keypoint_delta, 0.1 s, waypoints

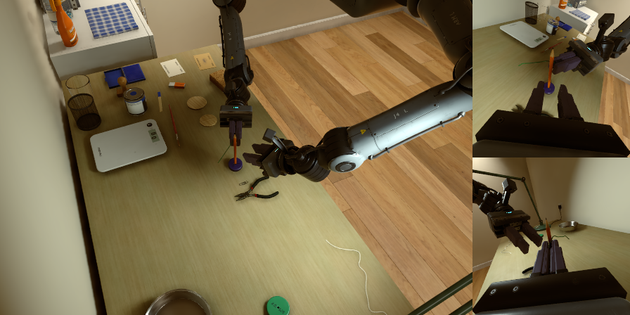R -5 727 705, -2 0 -100, -100 0 2, 6. L 43 730 656, -61 51 61, 66 -10 74, 29. Base. Camera 1611, 0 75 66, 100 0 0

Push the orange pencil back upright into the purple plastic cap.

R500500500504500500495500501 L490560537478483495487489489 B500500500
